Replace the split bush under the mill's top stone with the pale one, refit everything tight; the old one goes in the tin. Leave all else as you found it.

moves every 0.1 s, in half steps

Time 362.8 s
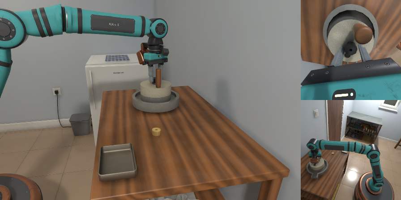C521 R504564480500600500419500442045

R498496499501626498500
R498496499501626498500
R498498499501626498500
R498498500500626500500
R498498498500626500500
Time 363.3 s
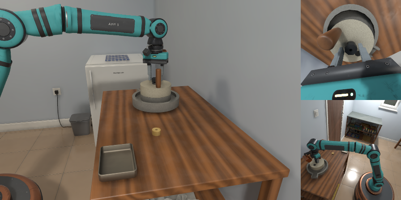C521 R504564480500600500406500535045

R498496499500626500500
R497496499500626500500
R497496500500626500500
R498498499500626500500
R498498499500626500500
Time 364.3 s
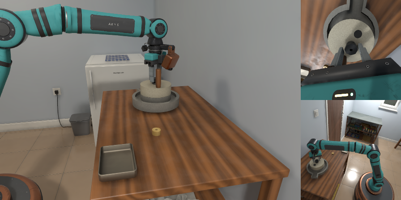C521 R504564480500600500568500573045

R499496498500626500500
R498496499500626500500
R498498499500626500500
R498498499500626500500
R498496500500626500500
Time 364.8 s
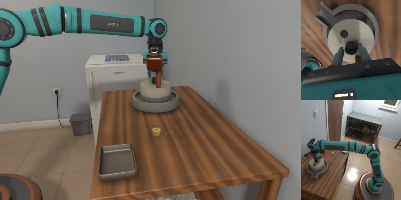C521 R504564480500600500599500484045

R500496498500604500500
R499498498500562500500
R497498499
hold
R497496499500500500460
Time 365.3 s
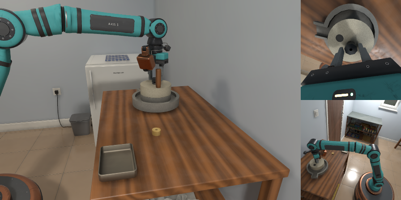C521 R504564480500600500586500449045

R499496498500500500460
R499498498500500500460
R499498498500498500490
R499498498500476500490
R499498498500434500490
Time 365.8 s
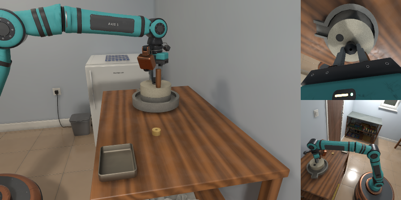C521 R504564480500600500590500456034

R499498498500396500500
R498498501500378500500
R498498500500374500500
R498498500500374500500
R498498500500374500500
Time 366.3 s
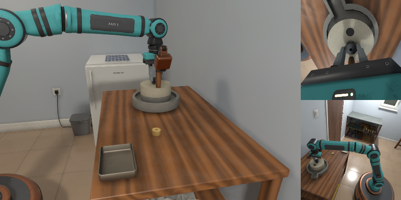C521 R504564480500600500589500546034

R498498499500374500500
R498498499500374500500
R496498499500374500500
R496498498500374500500
R497498499498374501500
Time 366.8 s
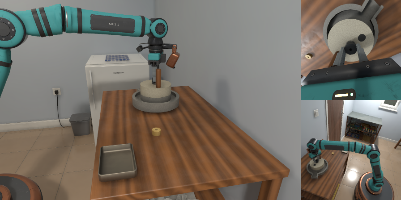C521 R504564480500600500521500598034

R496498499498374500500
R496498498500374500500
R496498497500374500500
R497498497498372499500
R497498498498372499500
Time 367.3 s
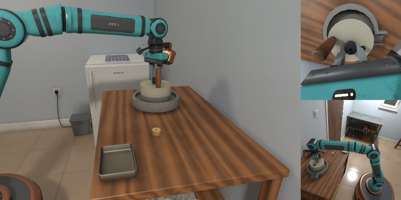C521 R504564480500600500424500565034

R497498497499374499500
R498498497499374498500
R497498497500374500500
R497498497500374500500
R498498496500374500500
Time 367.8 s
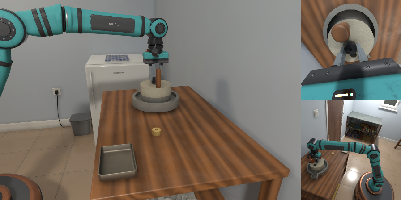C521 R504564480500600500404500473034

R499498496500374500500
R499498497500374500500
R499498497500374500500
R500498497500374500500
R499498498500374500500
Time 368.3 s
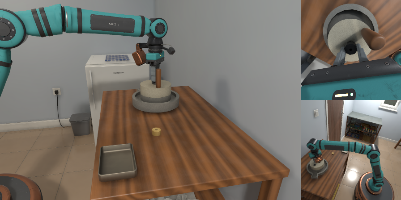C521 R504563480500600500469500405034

R499498498500374500500
R500498498500396500500
R500498498500438500500
hold
hold
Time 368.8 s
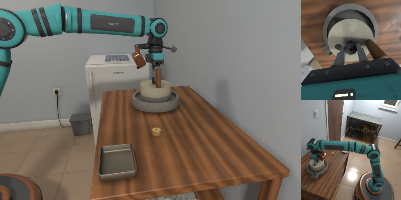C521 R504563480500600500526500403034

hold
R501498498500502500511
hold
hold
hold
R496496499500506498500
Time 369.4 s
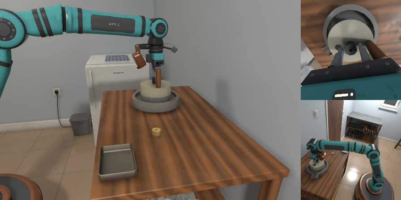C521 R504564480500600500525500403045

R496496499500542498500
R498496500500586500500
R498498500500616500500
R500498498500626500500
R498498498500626500500
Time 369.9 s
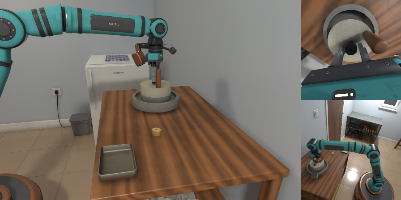C521 R504564480500600499465500406045

R499496498502626499500
R499498498502626499500
R499498499501626499500
R497496498500626500500
R498496499500626500500
